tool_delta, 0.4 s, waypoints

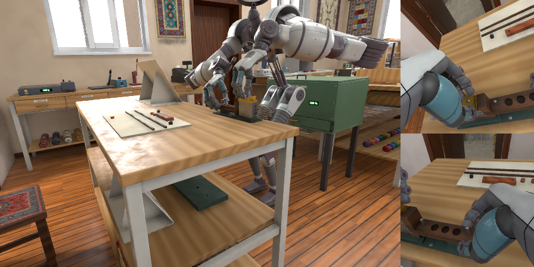R 90 171 1032, 30 82 -49, -86 1 -52, 26, tips 22 35 153, 30 80 154, 6 81 154. L 169 109 907, -2 100 3, 69 -1 72, 21, tips 21 -38 153, 33 -79 155, 9 -79 155. Camera 1034, -1 29 96, 100 4 0

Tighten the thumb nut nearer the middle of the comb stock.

R500500499500500500485t503532489i499478493m500489496 L500500500500500504481t503471489i498514495m499514494
